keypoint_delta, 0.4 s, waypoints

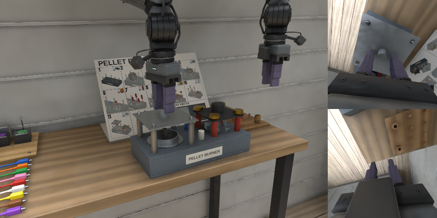R 352 186 834, 0 100 0, -29 0 96, 30. L -6 210 665, 0 100 0, -59 0 81, 39. Base. Camera 373, -1 31 95, 100 3 0

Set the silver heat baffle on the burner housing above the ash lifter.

R500500500 L441474478501500501498500499 B500500500
